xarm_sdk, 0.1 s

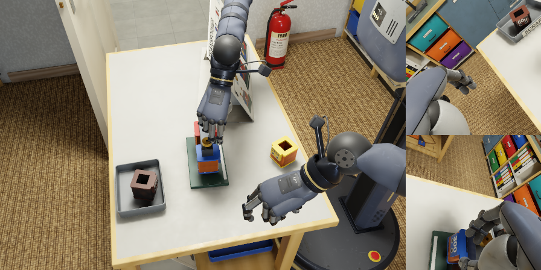R 528 50 155, 0 0 -100, 48 88 0, 27, tips 15 24 124, 24 69 126, 6 64 123, -10 40 66, -21 39 60. L 472 325 203, 0 0 -100, -100 7 0, 81, tips 15 1 124, 24 -94 125, 6 -95 126, -10 -40 66, -21 -39 60. Base. Camera 664 690 888, -9 -66 -75, -99 17 -3
right.set_servo_cartesian([528.5, 50.1, 154.6, 179.8, 0.0, 151.3])
right.set_gripper_position(243)
right.move_thumb(14.8, 23.9, 124.4)
right.move_index(23.6, 68.5, 125.6)
right.move_middle(6.2, 64.3, 123.5)
right.move_ring(-9.8, 40.0, 66.3)
right.move_little(-21.3, 39.1, 59.6)
left.set_servo_cartesian([471.6, 325.2, 203.1, -179.9, 0.1, -93.8])
left.set_gripper_position(714)
left.move_thumb(14.6, 1.2, 124.3)
left.move_index(23.7, -94.2, 125.5)
left.move_middle(6.4, -94.6, 125.8)
left.move_ring(-9.9, -40.5, 66.1)
left.move_little(-21.1, -38.7, 59.8)
base.move(0.0, 0.0, 0.0)

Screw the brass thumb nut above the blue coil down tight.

right.set_servo_cartesian([544.7, 62.9, 152.5, 180.1, -0.1, 151.4])
right.set_gripper_position(285)
right.move_thumb(14.8, 24.3, 124.4)
right.move_index(23.5, 68.6, 125.8)
right.move_middle(7.2, 73.3, 126.5)
right.move_ring(-9.8, 40.0, 66.4)
right.move_little(-21.1, 39.1, 59.6)
left.set_servo_cartesian([472.7, 326.4, 202.3, -179.9, 0.1, -93.8])
left.move_thumb(14.6, 1.2, 124.4)
left.move_index(23.7, -94.8, 125.4)
left.move_middle(6.3, -94.8, 125.8)
left.move_ring(-9.9, -40.7, 65.7)
left.move_little(-20.8, -38.6, 59.9)
base.move(-0.1, 0.0, 0.0)
